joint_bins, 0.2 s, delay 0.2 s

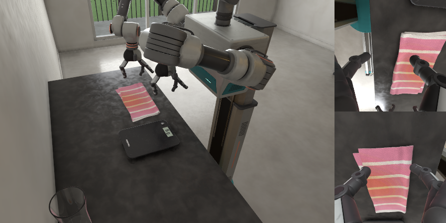R joints -33 130 19 132 -78 53 58, 359 -294 82, 3 0 -100, -100 1 -3, 70, tips 0 -45 145, 23 103 129, 0 43 147, -23 103 129. L joints 113 3 -103 117 -74 69 108, 285 -38 113, 0 -1 -100, 100 0 0, 70, tips 0 45 145, 23 -100 132, 0 -43 147, -23 -98 133. Torso joints 716. Base. Camera 667 815 699, -34 -72 -60, -91 40 3

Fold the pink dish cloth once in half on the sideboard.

116 132 132 108 132 124 116 141 128 128 128 128 128 128 128 128 128 128 128 128 130 129 131 126 132 131 126 142 128 128 128 128 128 128 128 128 128 128 127 126 128 128 128 128
